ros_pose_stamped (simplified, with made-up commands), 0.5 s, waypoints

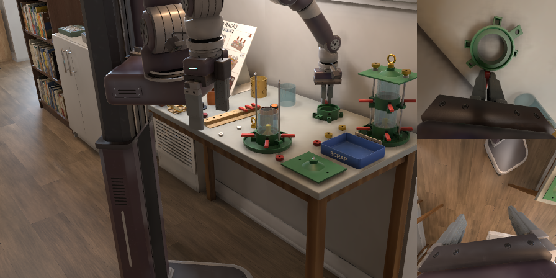R 191 -394 332, 0 0 -100, 34 94 0, 94. L 473 455 42, 0 2 -100, -100 -6 0, 11. Base. Camera 359 -1265 686, -18 89 -42, 98 17 -6
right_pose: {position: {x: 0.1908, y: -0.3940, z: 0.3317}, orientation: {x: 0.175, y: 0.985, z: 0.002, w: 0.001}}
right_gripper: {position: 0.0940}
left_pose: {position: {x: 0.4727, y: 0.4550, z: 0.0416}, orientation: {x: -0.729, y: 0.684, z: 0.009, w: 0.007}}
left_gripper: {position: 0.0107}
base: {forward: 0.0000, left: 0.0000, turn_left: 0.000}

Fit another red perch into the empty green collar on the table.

right_pose: {position: {x: 0.1908, y: -0.3941, z: 0.3317}, orientation: {x: 0.175, y: 0.985, z: 0.002, w: 0.002}}
left_pose: {position: {x: 0.4724, y: 0.4548, z: 0.0322}, orientation: {x: -0.730, y: 0.684, z: 0.009, w: 0.008}}
left_gripper: {position: 0.0003}
